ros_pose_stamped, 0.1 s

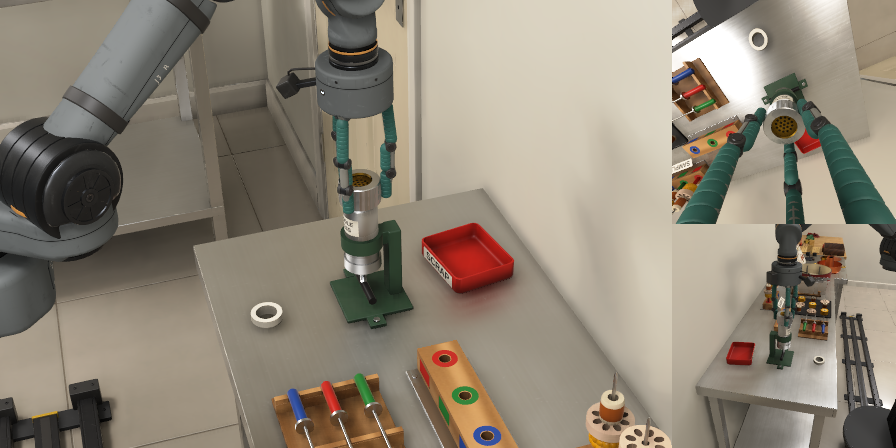R 573 128 191, 0 0 -100, -32 95 0, 57. Camera 230 -1125 1031, 20 80 -57, 96 -27 -5
pose: {position: {x: 0.5730, y: 0.1279, z: 0.1912}, orientation: {x: -0.161, y: 0.987, z: -0.001, w: 0.000}}
gripper: {position: 0.0565}

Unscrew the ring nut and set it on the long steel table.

pose: {position: {x: 0.5728, y: 0.1281, z: 0.1909}, orientation: {x: -0.387, y: 0.922, z: -0.001, w: 0.000}}
gripper: {position: 0.0477}
